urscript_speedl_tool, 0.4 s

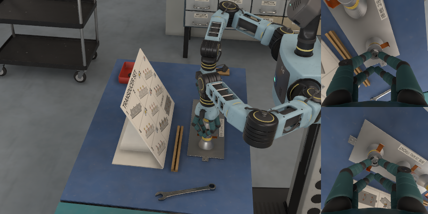R 210 1079 1616, 0 100 0, 39 0 -92, 12, tips 18 -14 131, 19 15 131, -19 6 128, -19 -7 128. L 188 1079 1368, 0 100 1, 85 0 -53, 12, tips 19 15 131, 19 -14 131, -19 -6 128, -19 7 128. Base. Camera 1164, 1 58 82, 100 -2 0

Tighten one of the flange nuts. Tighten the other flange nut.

speedl(in_tool([-0.001, 0.001, 0.000, -0.01, 0.01, 0.03]), a=5) # right
rq_move(255) # right
set_thumb([0.000, 0.000, 0.000]) # right
set_index([0.000, 0.000, 0.000]) # right
set_middle([0.000, 0.000, 0.000]) # right
set_ring([0.000, 0.000, 0.000]) # right
speedl(in_tool([-0.001, 0.001, -0.002, 0.00, 0.00, 0.03]), a=5) # left
rq_move(255) # left
set_thumb([0.000, 0.000, 0.000]) # left
set_index([0.000, 0.000, 0.000]) # left
set_middle([0.000, 0.000, 0.000]) # left
set_ring([0.000, 0.000, 0.000]) # left
set_base([0.000, 0.000, 0.000])
